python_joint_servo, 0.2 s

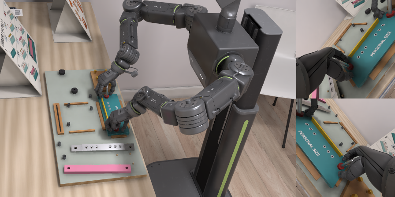R joints 74 48 -97 124 34 -67 75, 465 -108 43, 0 0 -100, 97 25 0, 31, tips 13 17 104, 20 61 106, 5 60 105, -9 35 51, -18 33 47. L joints 96 42 -122 125 34 -58 90, 462 106 44, 1 1 -100, -97 26 -1, 32, tips 13 -17 104, 20 -62 106, 5 -62 106, -8 -35 51, -18 -34 46. Torso joints 684. Base. Camera 827 1305 1208, -29 -73 -62, -96 26 14
right.servo_j([1.296, 0.838, -1.700, 2.166, 0.593, -1.166, 1.301])
right.gripper.move(0.031)
right.move_thumb(0.013, 0.017, 0.104)
right.move_index(0.020, 0.061, 0.106)
right.move_middle(0.005, 0.060, 0.105)
right.move_ring(-0.009, 0.035, 0.051)
right.move_little(-0.018, 0.033, 0.047)
left.servo_j([1.671, 0.736, -2.135, 2.179, 0.591, -1.016, 1.577])
left.gripper.move(0.032)
left.move_thumb(0.013, -0.017, 0.104)
left.move_index(0.020, -0.062, 0.106)
left.move_middle(0.005, -0.062, 0.106)
left.move_ring(-0.008, -0.035, 0.051)
left.move_little(-0.018, -0.034, 0.046)
torso.move(0.684)
base.move(0.000, 0.000, 0.000)

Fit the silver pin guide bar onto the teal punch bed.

right.servo_j([1.300, 0.840, -1.697, 2.170, 0.599, -1.169, 1.299])
right.gripper.move(0.030)
right.move_thumb(0.013, 0.018, 0.104)
right.move_index(0.020, 0.061, 0.105)
right.move_middle(0.005, 0.061, 0.105)
right.move_ring(-0.009, 0.033, 0.053)
right.move_little(-0.018, 0.033, 0.049)
left.servo_j([1.676, 0.738, -2.134, 2.182, 0.596, -1.016, 1.575])
left.gripper.move(0.033)
left.move_thumb(0.013, -0.016, 0.104)
left.move_middle(0.005, -0.063, 0.106)
left.move_ring(-0.008, -0.033, 0.054)
left.move_little(-0.017, -0.033, 0.049)
